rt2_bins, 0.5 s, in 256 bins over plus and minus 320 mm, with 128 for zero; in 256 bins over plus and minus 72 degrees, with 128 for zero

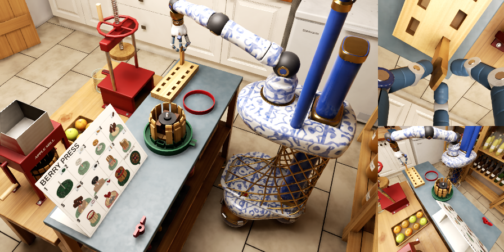R 648 -178 139, -9 -1 -100, 100 -3 -9, 24, tips 0 -19 146, 18 10 146, -17 10 147. Base. Camera -34 1184 1164, 28 -61 -74, -90 -43 1

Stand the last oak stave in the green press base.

0 128 128 127 128 128 128 255 128 130 128 126 127 128 131 127 128 128 128 128
